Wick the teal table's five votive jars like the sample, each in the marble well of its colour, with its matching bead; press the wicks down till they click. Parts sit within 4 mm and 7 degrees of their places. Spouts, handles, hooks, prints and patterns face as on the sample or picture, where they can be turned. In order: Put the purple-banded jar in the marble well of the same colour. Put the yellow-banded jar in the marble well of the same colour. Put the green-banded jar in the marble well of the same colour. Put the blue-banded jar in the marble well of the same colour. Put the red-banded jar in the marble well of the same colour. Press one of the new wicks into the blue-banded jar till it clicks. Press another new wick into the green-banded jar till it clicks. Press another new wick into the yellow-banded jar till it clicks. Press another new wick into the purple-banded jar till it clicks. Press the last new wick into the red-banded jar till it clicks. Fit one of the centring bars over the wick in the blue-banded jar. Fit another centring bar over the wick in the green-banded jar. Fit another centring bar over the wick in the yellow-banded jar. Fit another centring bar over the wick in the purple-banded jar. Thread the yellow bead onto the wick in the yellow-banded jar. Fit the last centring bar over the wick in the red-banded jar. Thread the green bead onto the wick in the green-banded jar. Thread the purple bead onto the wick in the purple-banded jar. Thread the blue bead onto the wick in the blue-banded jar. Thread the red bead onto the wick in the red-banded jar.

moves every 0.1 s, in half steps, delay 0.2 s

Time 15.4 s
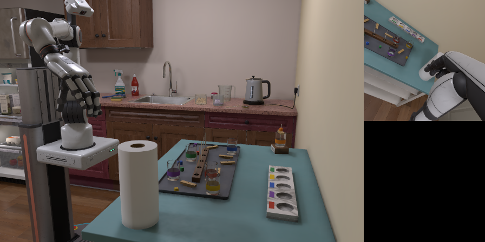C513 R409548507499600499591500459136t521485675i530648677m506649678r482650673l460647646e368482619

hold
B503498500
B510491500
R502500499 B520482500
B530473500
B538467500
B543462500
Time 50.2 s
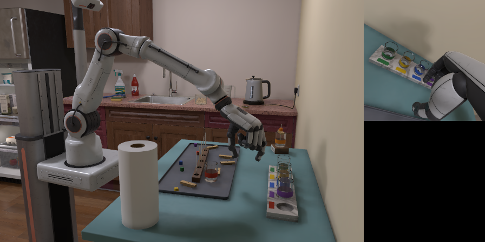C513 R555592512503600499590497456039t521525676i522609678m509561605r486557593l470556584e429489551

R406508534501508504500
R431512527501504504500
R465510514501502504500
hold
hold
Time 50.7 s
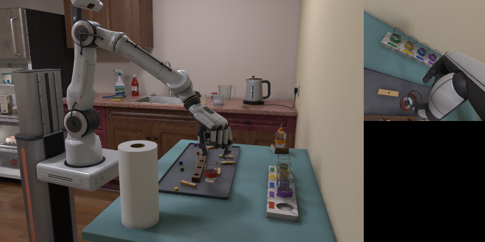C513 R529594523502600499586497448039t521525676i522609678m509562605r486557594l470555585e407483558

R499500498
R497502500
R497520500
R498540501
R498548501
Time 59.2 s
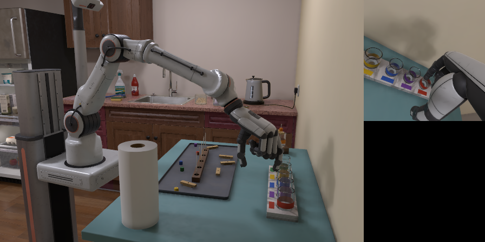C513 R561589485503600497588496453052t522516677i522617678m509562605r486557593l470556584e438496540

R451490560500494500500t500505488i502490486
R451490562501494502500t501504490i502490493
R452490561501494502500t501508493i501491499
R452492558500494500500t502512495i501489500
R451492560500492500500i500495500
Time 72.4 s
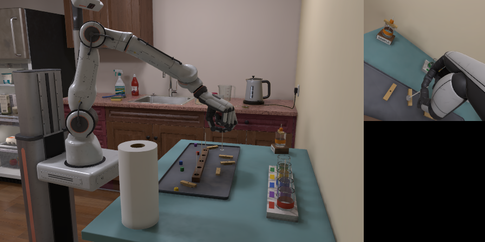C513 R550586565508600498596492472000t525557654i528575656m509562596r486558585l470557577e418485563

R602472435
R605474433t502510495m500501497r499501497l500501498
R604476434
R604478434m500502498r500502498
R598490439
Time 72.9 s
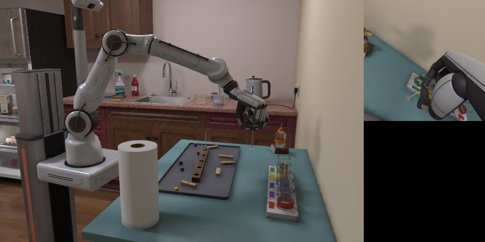C513 R576580550508600498596492471000t525557654i528575656m509562591r486559581l469559573e437493559

R584506448
R556532464
R529554481
R509566492
R500562497
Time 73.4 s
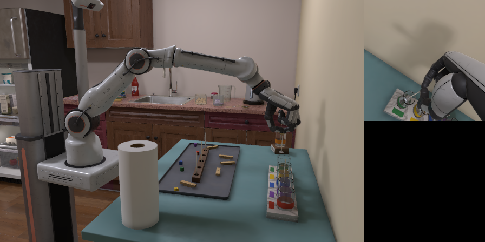C513 R600580535508600498595492471000t525557654i528575656m509564589r486560579l469559573e459510553

R497536500
hold
R497498500
hold
hold
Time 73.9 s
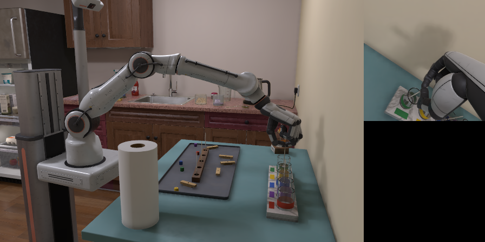C513 R601593534509600497595490471000t525557654i528575656m509564589r486560579l469559573e461512553

R496498498
R495502497
R493510495
R493520495
R495524497
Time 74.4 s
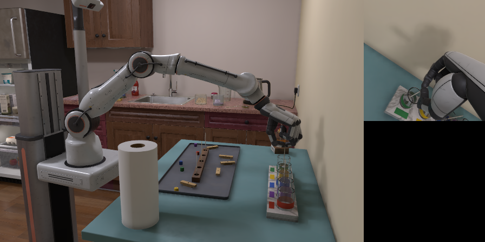C513 R601593534509600497595490471000t525557654i528575656m509564589r486560579l469559573e461512553

R496522498
R496516498
R497508497
R496508498
hold
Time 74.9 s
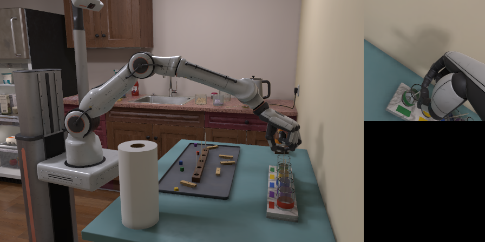C513 R601598534510599497595490471000t525557653i528575656m509564589r486560579l469559573e461513553

R496508498
hold
R496502498
R496494498
R496490498
hold
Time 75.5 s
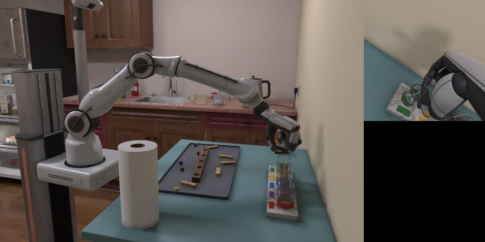C513 R601598534509600497595490471000t525557653i528575656m509564589r486560579l469559573e461513553

R497492500
hold
hold
hold
hold
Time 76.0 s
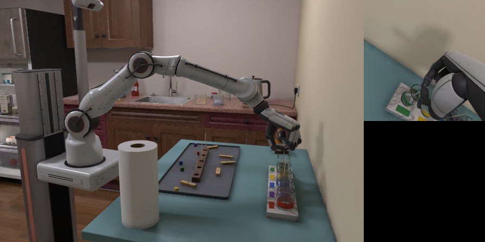C513 R600597534509600497595490471000t525557654i528575656m509564589r486560579l469559573e461512553

R497494497
Rt503510495i501491495r499501500
hold
R497498500
hold
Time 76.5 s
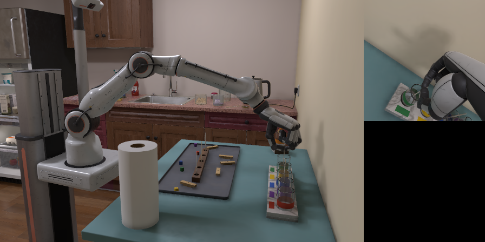C513 R600597533509600497595490471000t525557654i527575656m509564589r486561580l469559573e461512553

hold
R497502500
R497504500t502508496i500493496
Rt501503499i500498499
R497496500t500499500i501500500
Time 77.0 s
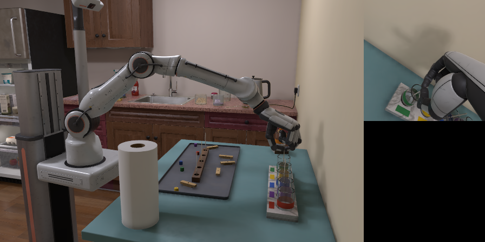C513 R600598533509600497595490471000t525557654i527575656m509564589r485561580l469559573e461512553

Ri501501500
R497494500t500498500i500502500
Rt500498500
R499490498t500494500i499507499m500499503r500499502l500499502
R496474498t500493500i499508500m500499508r500498506l500500504
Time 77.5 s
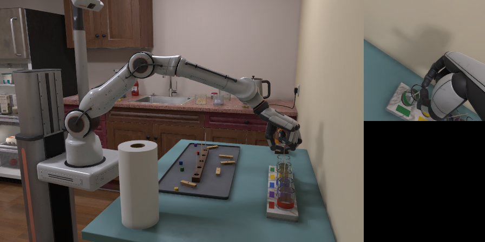C513 R600598534509600497595490471000t525555654i527577657m509564589r485561580l469559573e461512553

R491454502t500495500i499506500m500497510r500499504l500499505
R473446520m500499510r500498509
R451452541i499501500m500500507l502496505
R428468563m500500503r500499507l502497505
R411484577m500500503l501498504
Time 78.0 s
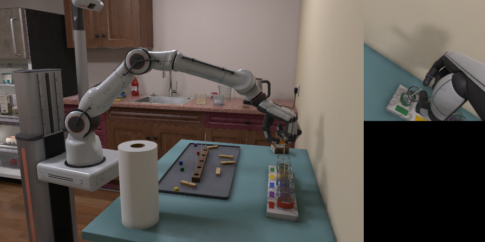C513 R597589537510599497595490471004t524548654i526585656m509561601r486558589l469558578e458509554

R402498585r500500502l500500502
R402502582l500500502
R402504585
R402504585
R402504585
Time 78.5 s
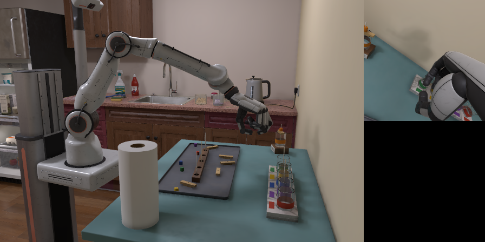C513 R573586558511599497595489471005t524547654i525586656m509562605r486557594l469555584e437493561

R403504584501502504500
R405504583
R402504585
R402504582
R407506578
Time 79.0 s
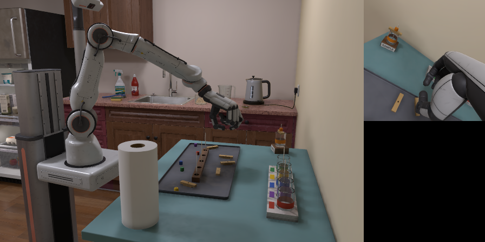C513 R548587581511599497595489470005t524548654i525586656m509562605r486557594l469555584e418485566

R426510562
R445514546
R471510524
R488504507
hold
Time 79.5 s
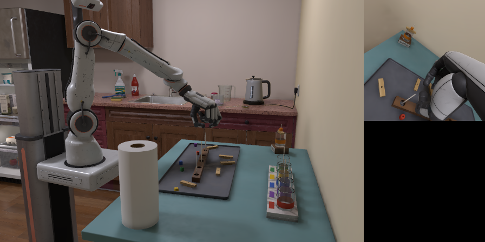C513 R528589598510599497595489470005t524547654i525586656m509562605r486557594l469555584e405482566

R499500498
hold
hold
R499500498
R499502498
hold
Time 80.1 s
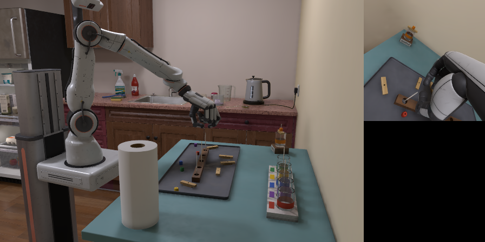C513 R528589598509600497595491471005t524548654i525586656m509562605r486557594l469555584e405482566

hold
hold
R500520503
R500540506
R500548503
R499542498t500502500i500497500
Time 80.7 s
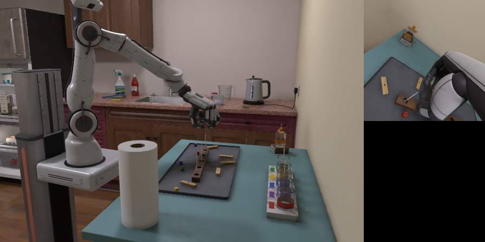C513 R528591598509600498595491470005t524548654i525586656m509562605r486557594l469555584e406483566

R497524497t500505500i500495500
R497508500
Ri501495500
Rt500502500i501495500
Rt500502500i501495500
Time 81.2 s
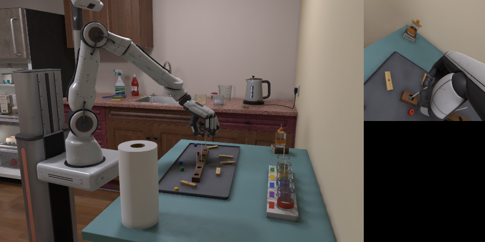C513 R528600599509600498595491471000t524552654i526582657m509562605r486557594l469555584e410483568

Rt500503500i500495500
Rt500504500i500496500
R499494498t500499500i500499500
R500476497t501503498i501496497m500500499r500500499l501501499
R504456492t501507496i502492495m500500496r500500496l501501497
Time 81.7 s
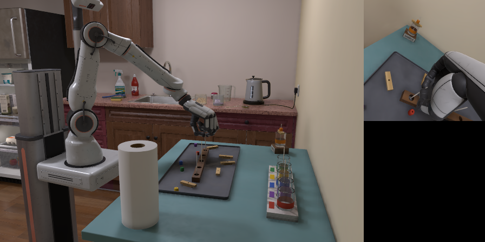C513 R528600599509600498595491471000t524555655i526576657m509562605r486557594l469555584e410483568

R520450470t501511495i502489494m500499495l501501496
R542456447m500500495r500500496l501501496
R561466423t502511495m500500495r500500496l501501496
R573474407m500500496r500501496
R578478400m500500496r500501496l500501497
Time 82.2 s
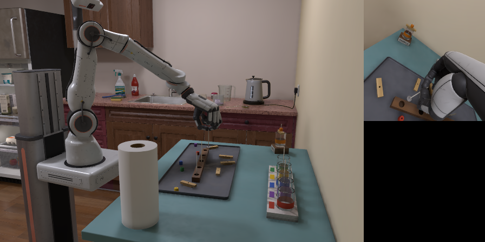C513 R535590591509600498595491471000t524556654i527574656m509561599r486557589l470556580e409483566

R580478399m500500496r500501496l500501497
R578476400m500500496r500501496l500501497
R579476398m500501496r500501496l500501497
R577476399
R577476399m500502498r499502498l500501498
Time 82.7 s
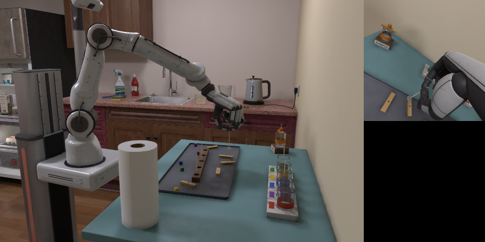C513 R554585567508600498595492471000t524556654i527574656m510561593r486558583l470558575e420485563

R579476398
R578478400
R577480402
R575482400
R574492404
